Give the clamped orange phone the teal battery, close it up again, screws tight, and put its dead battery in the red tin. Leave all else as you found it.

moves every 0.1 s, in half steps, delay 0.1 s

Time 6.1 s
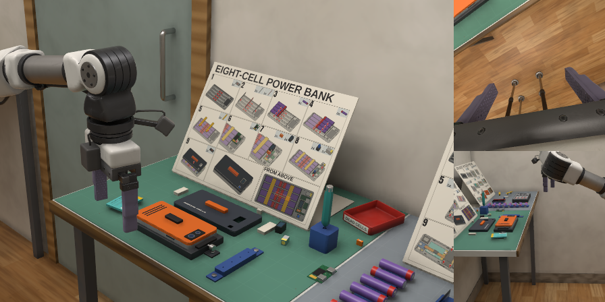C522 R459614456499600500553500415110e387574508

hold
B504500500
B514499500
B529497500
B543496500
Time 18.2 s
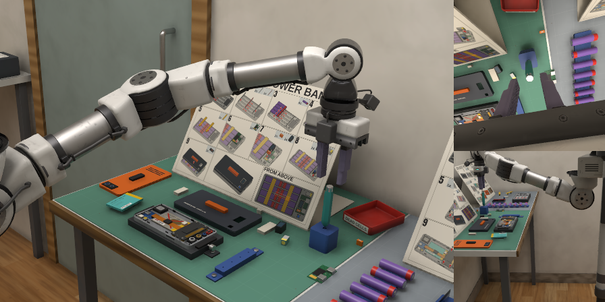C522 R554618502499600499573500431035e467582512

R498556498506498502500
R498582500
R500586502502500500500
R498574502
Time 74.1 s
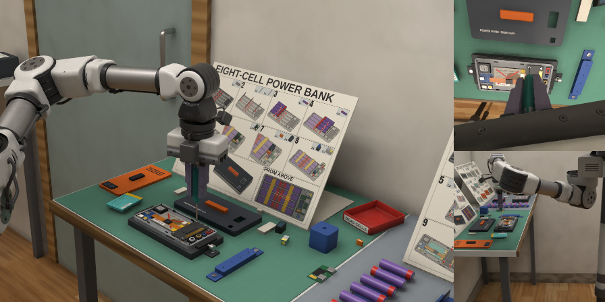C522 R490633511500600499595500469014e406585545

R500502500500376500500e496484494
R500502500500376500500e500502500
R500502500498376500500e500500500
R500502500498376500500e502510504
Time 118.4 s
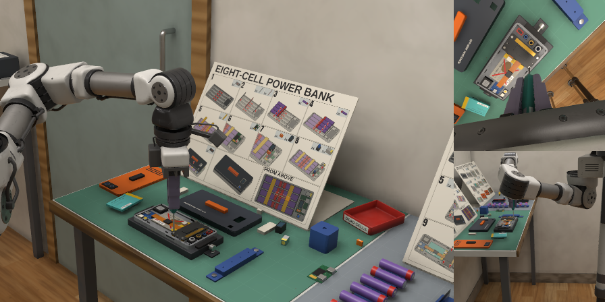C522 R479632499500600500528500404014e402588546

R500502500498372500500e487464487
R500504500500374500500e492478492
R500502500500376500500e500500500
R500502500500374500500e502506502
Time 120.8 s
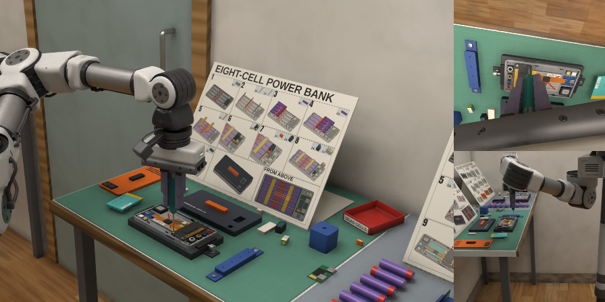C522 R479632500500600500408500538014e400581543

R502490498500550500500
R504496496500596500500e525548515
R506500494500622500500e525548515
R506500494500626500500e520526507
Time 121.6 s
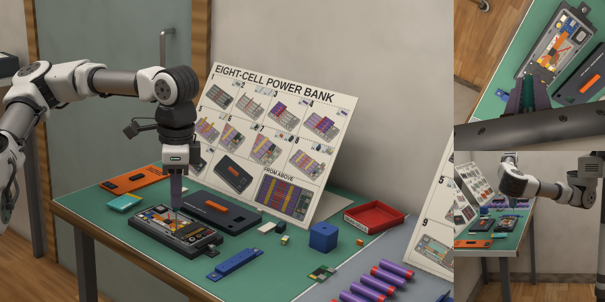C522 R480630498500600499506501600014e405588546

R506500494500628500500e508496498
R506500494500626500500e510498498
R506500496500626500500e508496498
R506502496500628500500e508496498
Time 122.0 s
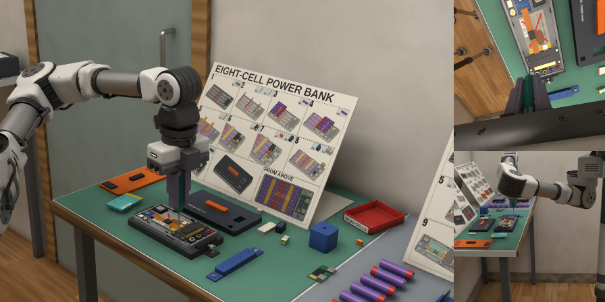C522 R482630497500600499581501558014e407588546

R506500496500628500500e510500498
R504500494500626500500e510500498
R504500494500626500500e512508501
R504500494502618500500e508490496
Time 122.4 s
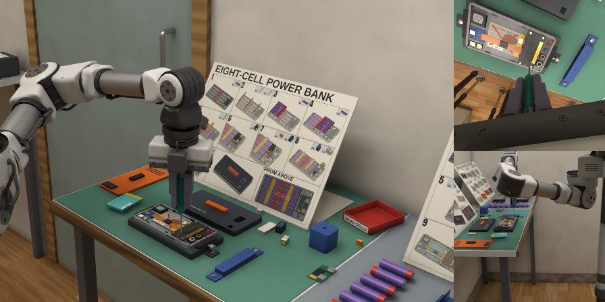C522 R483631496499600499597500474014e409588545

R504500496500578500500e500484496
R502500498500532500500
hold
hold
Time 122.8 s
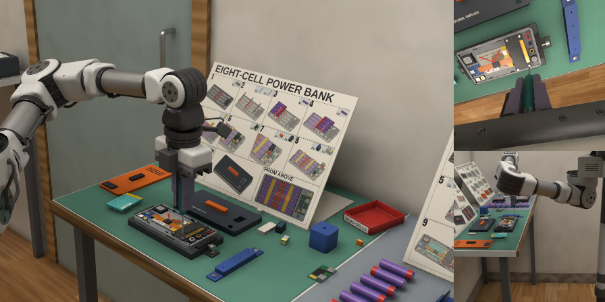C522 R484631495499600499567500426014e409587545

R500506500500504500500
R500510500500508500500
R500512500
R500510500500498500500
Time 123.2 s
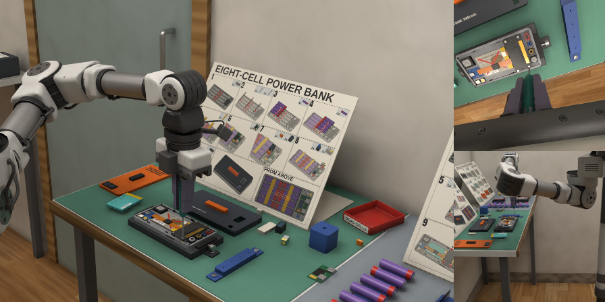C522 R484632495499600499565500424014e410587545

R500506500500476500500
R500504500500452500500
R500504500500418500500
R500502500500392500500
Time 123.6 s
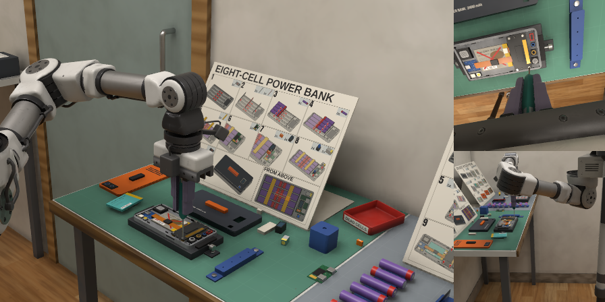C522 R484633495499600499580500440014e409586545

R500502500500378500500e490474492
R500502500500374500500e494488496
R500502500500374500500e498500500
R500502500500376500500e500504502
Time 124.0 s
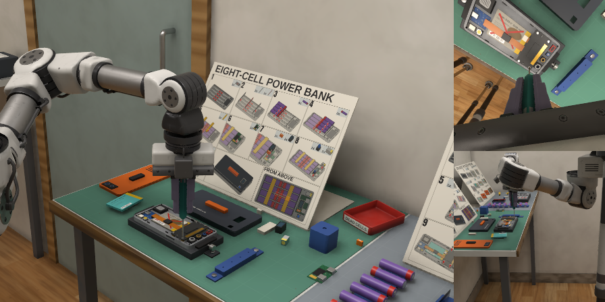C522 R484633495500600500598500520014e407580543

R500502500500376500500e498500502
R500502500500376500500e500504502
R500502500500374500500e498498500
R500502500500376500500e500504502
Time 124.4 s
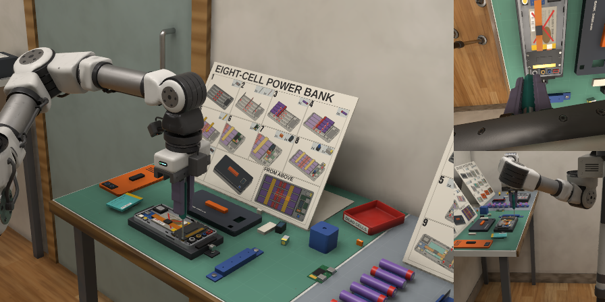C522 R484633495500600500548500588014e407580543

R500502500498376500500e500504502
R500502500500376500500e498500502
R500502500500374500500e500502502
R500502500500374500500e498496498
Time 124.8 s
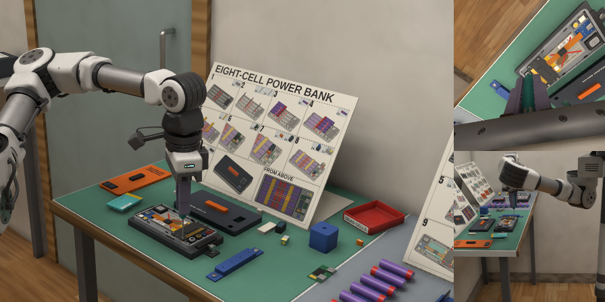C522 R484633495500600500464500593014e407580543

R500502500498376500500e500506502
R500502500498376500500e498500500
R500502500500376500500e500502502
R500502498500374500500e502502500
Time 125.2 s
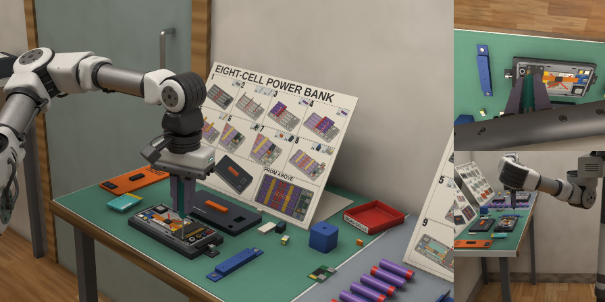C522 R484633495500600499405500532014e407580543

R500502500500374500500e500496498
R500502500498384500500
R500498500
R500494498500494500500
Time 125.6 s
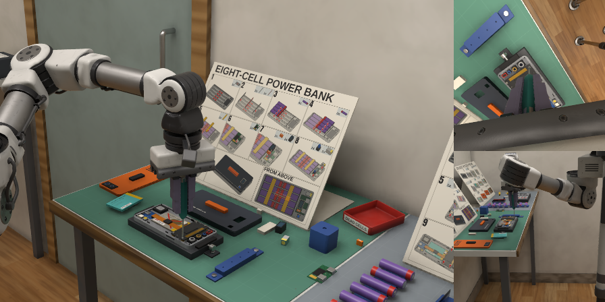C522 R484633495500600499412500452014e406578542

R500492498500558500500e512528510
R500492500500600500500e517548517
R500496502500620500500e513542515
R500498502502624500500
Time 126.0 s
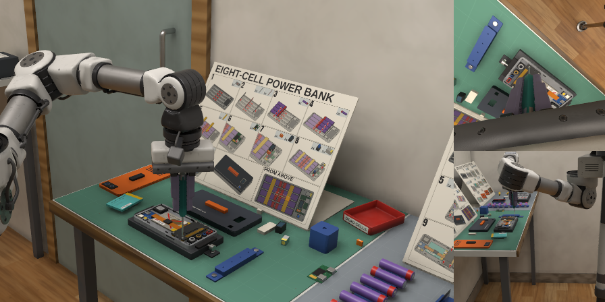C522 R484631495500600499400500495014e407582543

R500498500502624500500
R500500498500624500500e512522504
R502500500500624500500e506512502
R500498500500624500500e500496498
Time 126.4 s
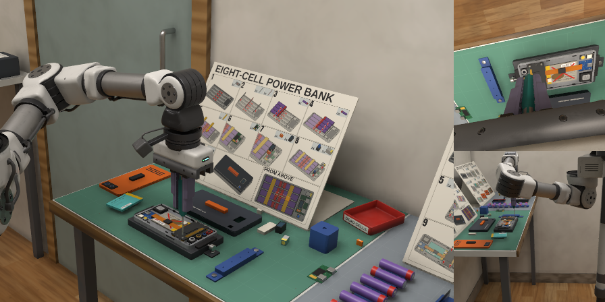C522 R484631495500600499432500573014e410589545

R500498500500624500500e498498500
R500498500500624500500e498496500
R500500500500624500500e502502500
R500500500500624500500e502504500
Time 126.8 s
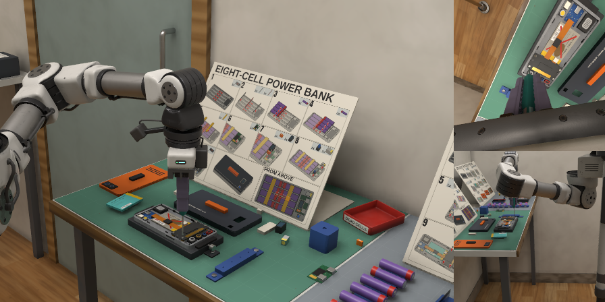C522 R484631495500600499512501599014e410588545

R500500500500626500500e498494498
R500498500500626500500e500504502
R500498500500624500500e498496500
R500500500500624500500e504510502
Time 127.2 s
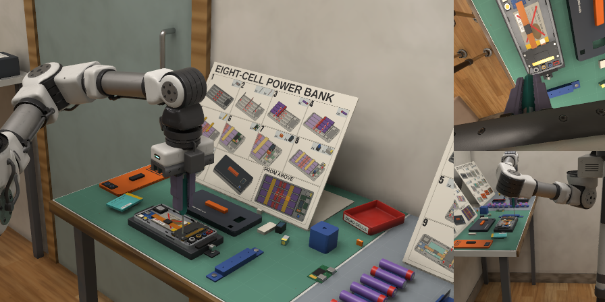C522 R484631495500600499584501555014e410588545

R500500500502624500500e500498500
R500500500500626500500e500500500
R500500500500626500500e498494498
R500500500500624500500e498494498
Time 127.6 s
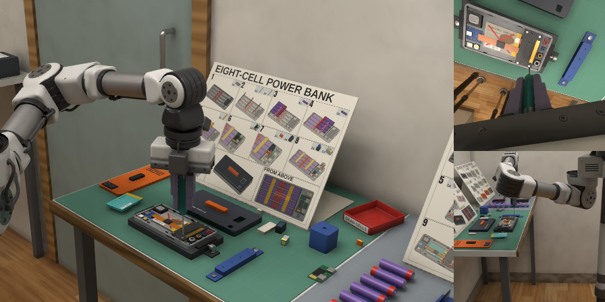C522 R484631495499600499596500471014e410589545

R500498500502624500500e502498500
R498498500502616500500e502504502
R500500500500576500500
R500500500500532500500
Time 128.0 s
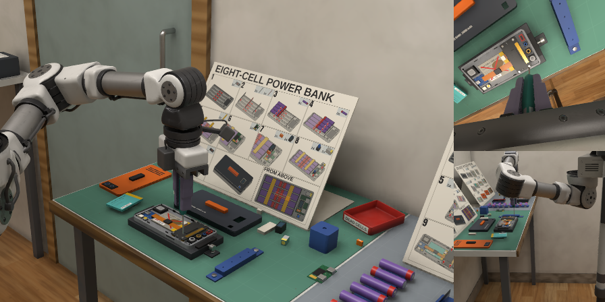C522 R484631495500600500544500410014e410589545

hold
R500500500
hold
R500504500
R500508500
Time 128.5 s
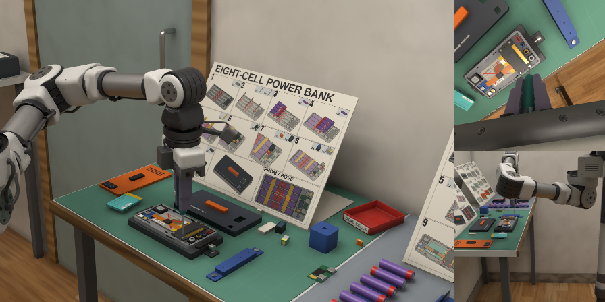C522 R484631495500600500538500408014e410590546

R500512500500498500500e496498500
R500512500
R500508500500486500500
R500504500500466500500
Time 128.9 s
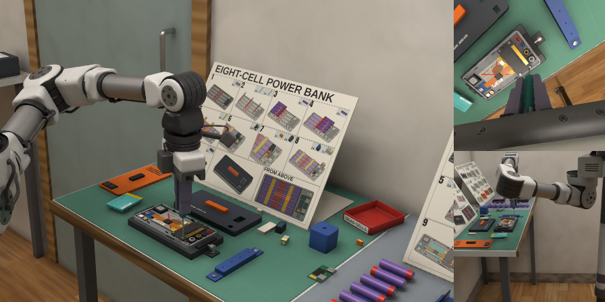C522 R484632495500600500539500408014e410590546

R500502500500434500500
R500502500500404500500
R500502500500384500500
R500502500500376500500e488466490
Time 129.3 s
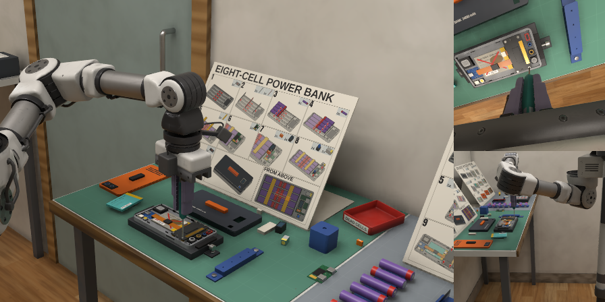C522 R484633495500600500573500432014e408585544

R500502500500374500500e492478492
R500502500500376500500e498498500
R500502500498376500500e498498500
R500502500500376500500e500502502
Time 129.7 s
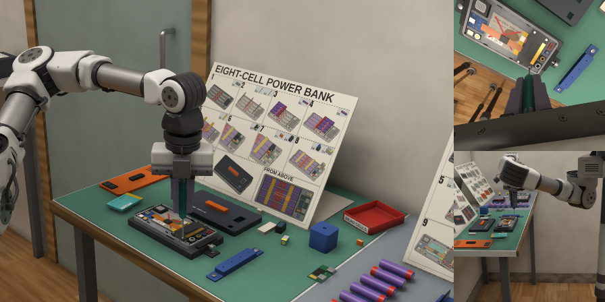C522 R484633495500600500599500512014e407580543

R500502500500376500500e500504502
R500502500500376500500e502504500
R500502500498374500500e502510504
R500502500500374500500e502506502
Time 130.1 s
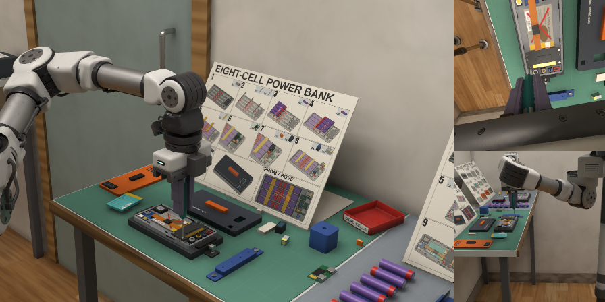C522 R484633495500600500555500583014e407580543

R500502500500376500500e502502500
R500502500500376500500e504504500
R500502500498376500500e498498500
R500502500498376500500e500504502
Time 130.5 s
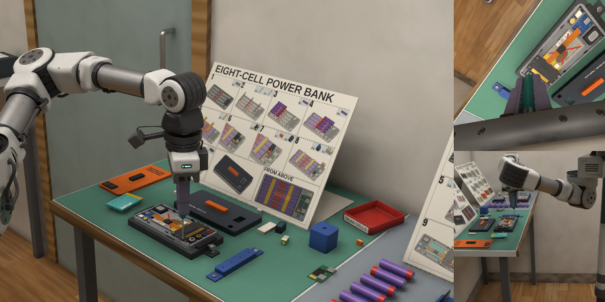C522 R484633495500600500471500596014e407581543

R500502500500374500500e498498500
R500502500500374502500e502502500
R500502500500376500500e502502500
R500502500500376500500e500500500
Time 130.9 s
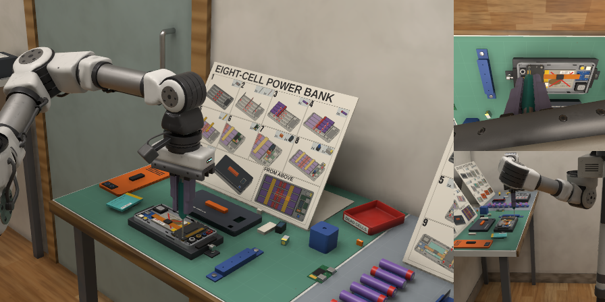C522 R484633495500600500408500539014e407580543

R500500498500406500500
R500496500500462500500
R500494500500528500500
R500492500498582500500
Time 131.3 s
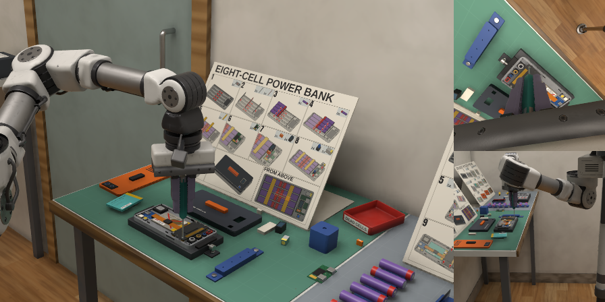C522 R484632495500600500402500479014e406579542

R500494500500612500500e513538513
R500496500500622500500
R500498500502624500500
R500500500500624500500e508522506
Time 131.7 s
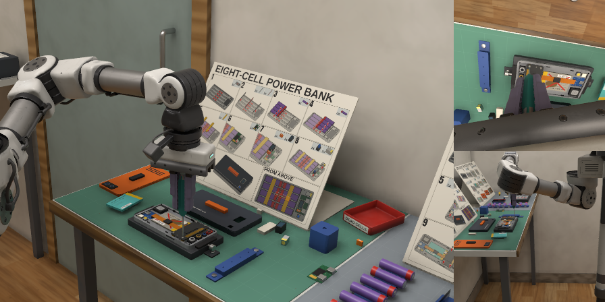C522 R484631495500600499411500545014e409586545

R500500500500624500500e502506502
R500498500500624500500e498492498
R500498500500626500500e500496498
R500498500500624500500e500500500
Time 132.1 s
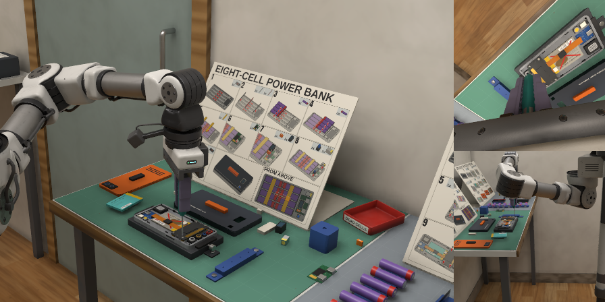C522 R484631495500600499477501597014e410589545

R500500500500624500500e498496500
R500500500500624500500e502506502
R500500500500626500500e500500500
R500500500500626500500e502508502
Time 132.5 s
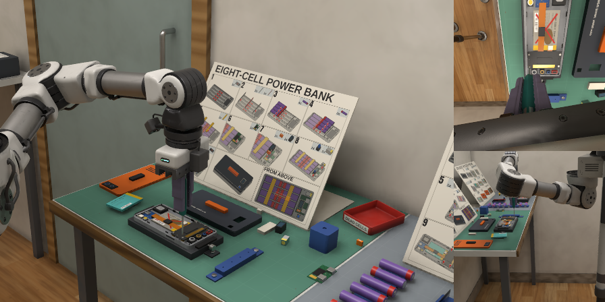C522 R484631495499600499559501580014e410588545

R500498500500624500500e498492498
R500498500500624500500e500494498
R500498500500624500500e500494498
R500500500500626500500e502506502
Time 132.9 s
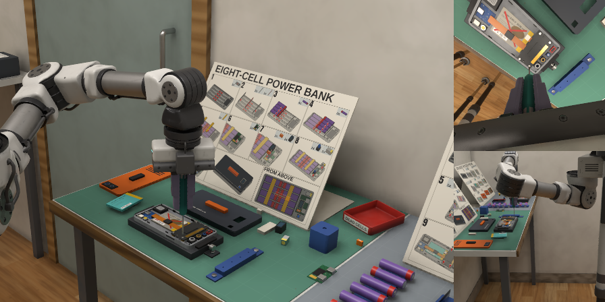C522 R484631495499600499600501506014e410588545

R500500500500626500500e502504500
R500500500500624500500e498496500
R500500500500624500500e500500500
R500498500502624500500e504506502
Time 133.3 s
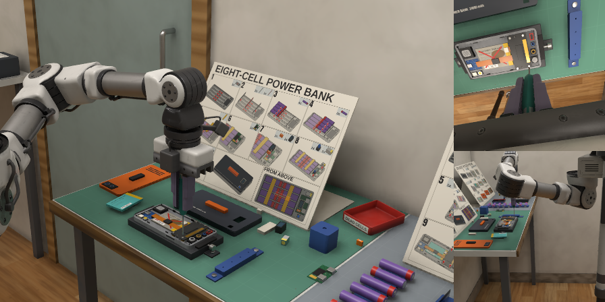C522 R484631495499600499569500427014e410589545

R500500500502600500500
R500500500500552500500
hold
R500498500500502500500
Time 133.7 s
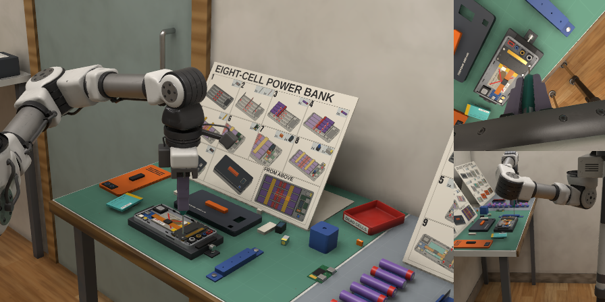C522 R484631495499600500509500400014e411591546

hold
hold
R500506500500496500500
R500512500500494500500
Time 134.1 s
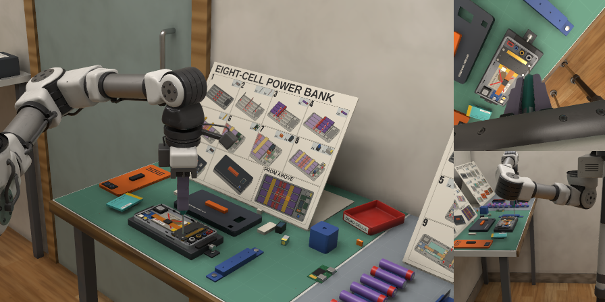C522 R484630495499600500508500400014e411591546

R500514500
R500510500500494500500
R500504500500476500500
R500502500500450500500
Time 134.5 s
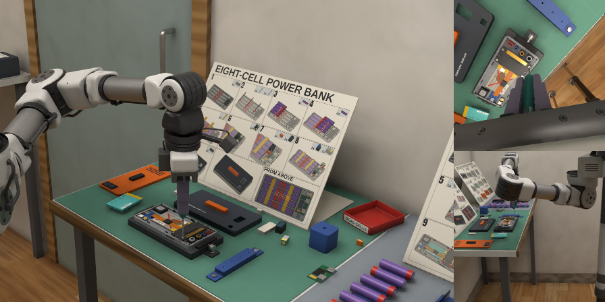C522 R484633495499600500512500401014e411592546

R500502500500418500500e484460491
R500502500500392500500
R500502500500378500500
R500502500500376500500e486466489
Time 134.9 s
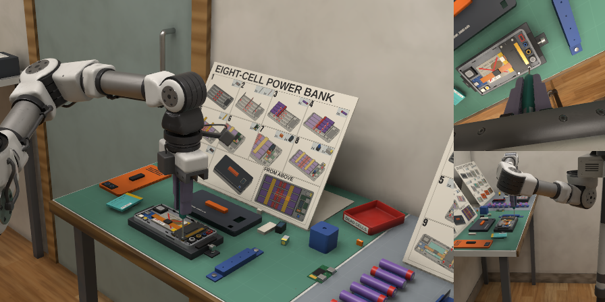C522 R484633495499600500560500420014e408585544

R500502500500376500500e492478492
R500502500500376500500e498500500
R500502500500376500500e498498500
R500502500500376500500e500504502
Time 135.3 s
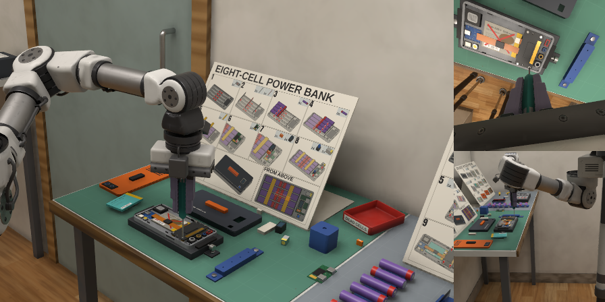C522 R484633495500600500600500494014e407580543

R500502500500374500500e500502502
R500502500500374500500e500502502
R500502500498376500500e502510504
R500502500500376500500e500506502
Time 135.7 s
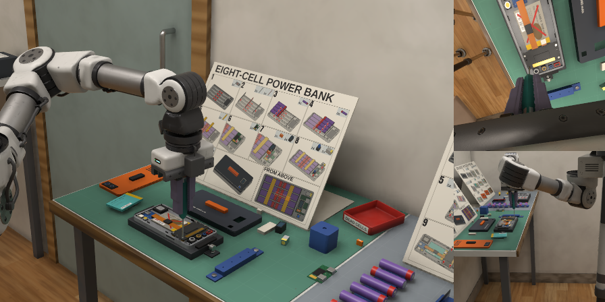C522 R484633495500600500569500573014e407580543

R500502500500376500500e500504502
R500502500500376500500e500504502
R500502500498376500500e498498500
R500502500498374500500e500506502
